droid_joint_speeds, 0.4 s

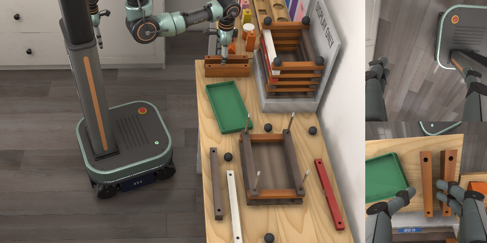R joints -5 9 99 9 -94 -68, 390 -284 904, 0 0 -100, 35 94 0, 36, tips 0 -27 145, 12 26 146, -12 26 146. L joints -41 8 68 13 -27 84, -1 300 677, 0 0 -100, 0 -100 0, 126, tips 0 75 145, 12 -74 147, -12 -74 147. Torso joints 916. Base. Camera -235 -1411 2044, 24 59 -77, 93 -37 1

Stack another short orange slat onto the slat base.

[0.24, 0.02, -0.42, 0.02, 0.17, -0.07, 0.71, 0.000, 0.000, 0.000, 0.000, 0.000, 0.000, 0.000, 0.000, 0.000, 0.00, 0.00, 0.00, 0.00, 0.00, 0.00, 0.00, 0.000, 0.000, 0.000, 0.000, 0.000, 0.000, 0.000, 0.000, 0.000, 0.000, 0.000, 0.000, 0.000]
